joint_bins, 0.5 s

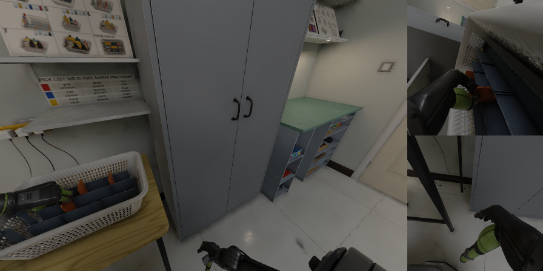R joints -8 29 -32 86 12 -27 61, 349 -173 443, 0 46 -89, 96 -24 -13, 96, tips 15 -10 124, 21 99 126, 4 103 125, -13 104 121, -28 103 103. L joints 57 33 -27 55 89 -74 -100, 656 266 815, 54 -13 -83, 1 99 -15, 0, tips 15 -42 124, 24 -54 125, 7 -55 125, -10 -43 56, -22 -42 50. Torso joints 291. Base. Head -29 29. Camera 101 -43 1287, 77 -42 -48, -48 -88 0

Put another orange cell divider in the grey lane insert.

128 128 128 128 128 128 128 255 128 128 128 128 128 128 128 128 128 128 128 128 128 128 128 127 127 128 126 128 129 126 4 126 145 134 129 119 131 129 119 132 128 128 128 128 128 128 128 128 128 128 128 128
